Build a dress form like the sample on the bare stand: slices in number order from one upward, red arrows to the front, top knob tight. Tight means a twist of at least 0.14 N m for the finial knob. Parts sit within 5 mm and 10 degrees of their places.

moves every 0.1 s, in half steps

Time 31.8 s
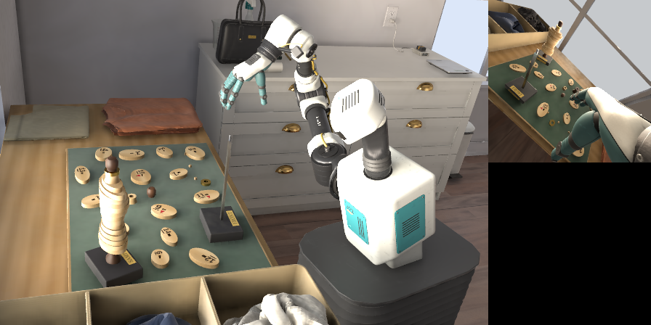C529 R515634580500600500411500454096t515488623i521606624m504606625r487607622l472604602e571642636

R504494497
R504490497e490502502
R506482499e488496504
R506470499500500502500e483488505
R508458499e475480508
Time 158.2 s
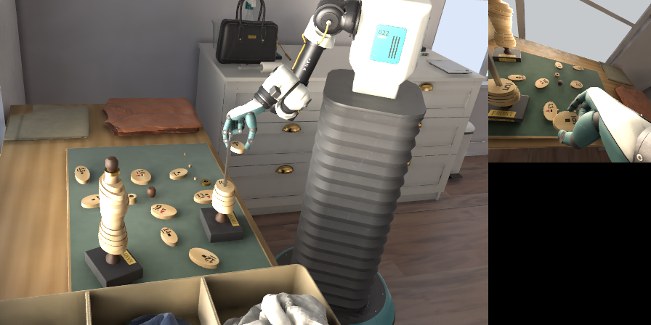C529 R511664577498596474400500508025t515518624i516572625m507545563r490543556l478542551e554659654

B465474499
B467475500
B471478500
B475481500
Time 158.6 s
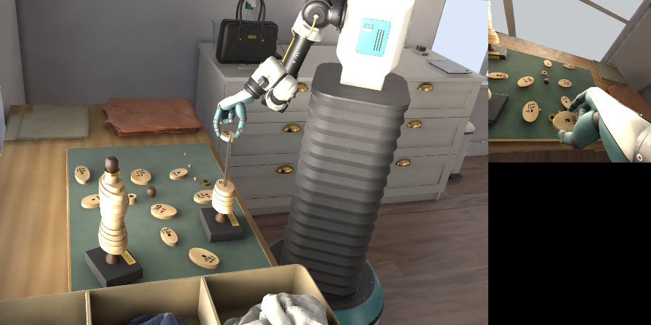C529 R504664593498596474400500508025t515518624i516572625m507545563r490543556l478542551e548659669

B479484499
B484488500
B489492500
B494495500
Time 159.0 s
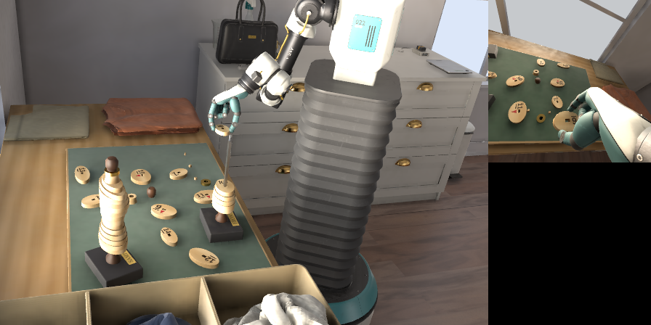C529 R501664601498596474400500508025t515518624i516572625m507545563r490543556l478542551e545659677

hold
hold
hold
hold
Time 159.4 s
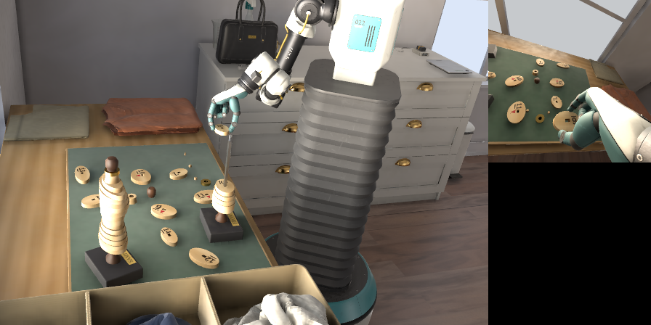C529 R500664601498597474400500508025t515518624i516572625m507545563r490543556l478542551e544659678

hold
E501500
E517500
E545499
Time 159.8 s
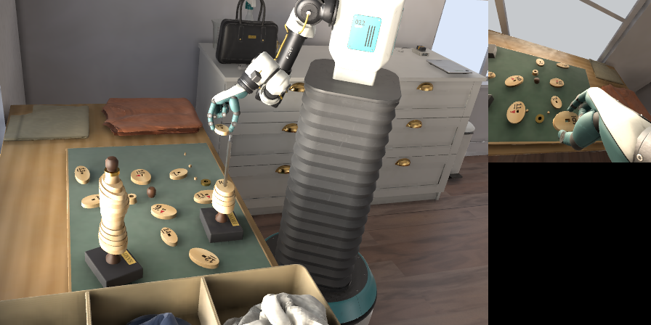C529 R500664601498596474400500508025t515518624i516572625m507545563r490543556l478542551e544659678

E577498
E598498
E599498
E576498
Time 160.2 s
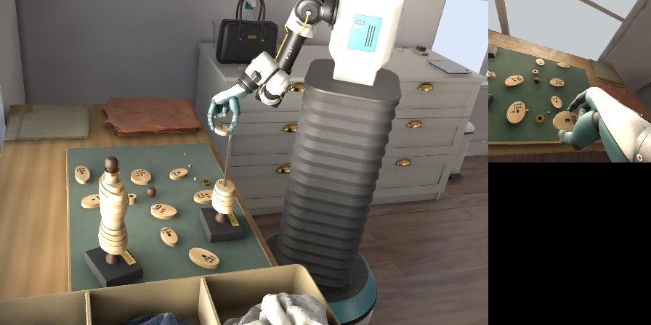C529 R500664601498597474400500508025t515518624i516572625m507545563r490543556l478542551e544659678

hold
hold
hold
hold
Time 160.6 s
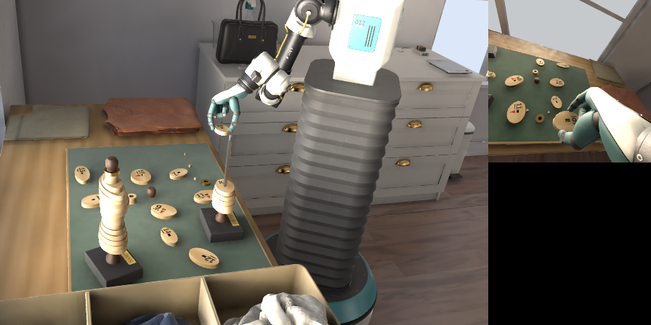C529 R500664601498597474400500508025t515518624i516572625m507545563r490543556l478542551e544659678

hold
hold
hold
R491528498
R480562499
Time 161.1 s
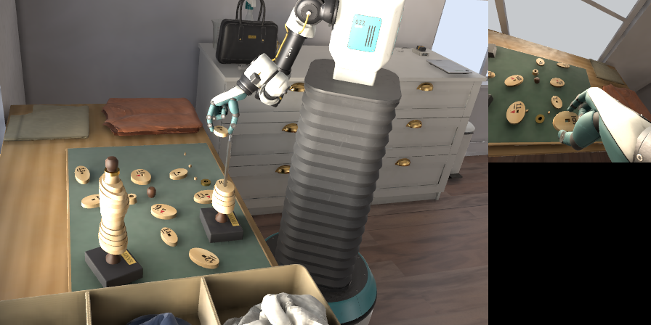C529 R500665601498596474400500508025t515518624i516572625m507545563r490543556l478542551e544659679

R469594499500498500500t500518496
R464604498500498500500
R464608498500498500500
R469602499500498500500
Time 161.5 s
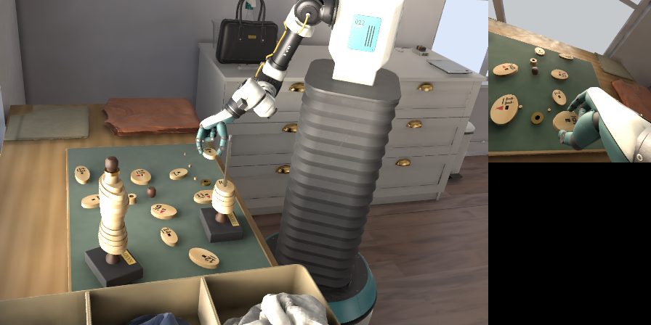C529 R492688601499597474400500506025t515519624i516572625m507545563r490543556l478542551e541656688

R479584500
R490562499
R498534499
hold
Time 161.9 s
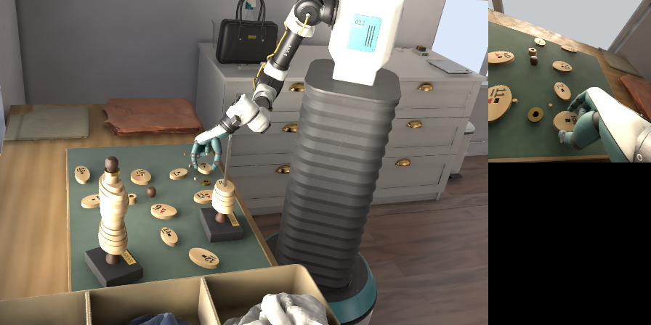C529 R490699602499597474400500506025t515519624i516572625m507545563r490543556l478542551e542656689

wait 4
R500498500
hold
hold
hold
R501498498
R503502497
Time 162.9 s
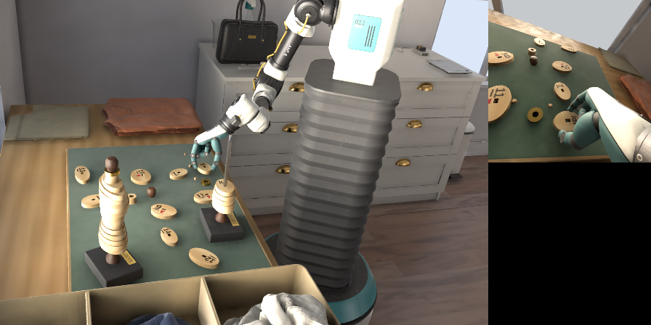C529 R489699602499597474400500506025t515519624i516572625m507545563r490543556l478542551e542656689

R504506495
R503506497
R501504498
R501502498
